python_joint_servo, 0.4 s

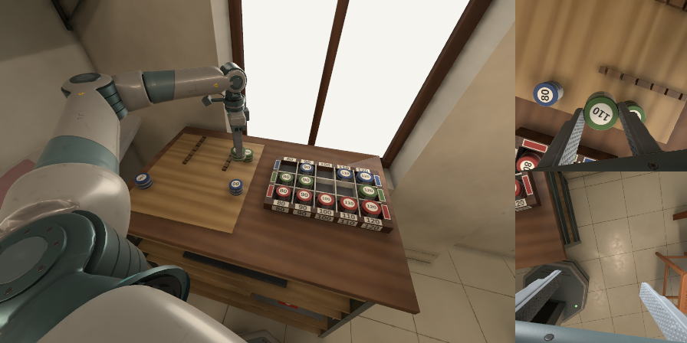R joints -25 130 34 120 -57 74 -134, 473 -338 283, 0 0 -100, 0 -100 0, 128. L joints 95 65 -95 99 -88 90 -8, 580 458 116, 0 0 -100, 67 74 0, 55. Torso joints 650. Base. Head 35 43. Camera 122 48 579, 59 41 -69, 57 -82 0
right.servo_j([-0.444, 2.274, 0.588, 2.086, -1.001, 1.300, -2.346])
right.gripper.move(0.128)
left.servo_j([1.651, 1.139, -1.650, 1.725, -1.541, 1.563, -0.147])
left.gripper.move(0.055)
torso.move(0.650)
base.move(0.000, 0.000, 0.000)
head.move(0.608, 0.759)

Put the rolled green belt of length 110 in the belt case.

right.servo_j([-0.441, 2.274, 0.588, 2.086, -0.999, 1.302, -2.347])
left.servo_j([1.663, 0.923, -1.671, 1.736, -1.518, 1.531, 0.616])
left.gripper.move(0.047)
torso.move(0.649)
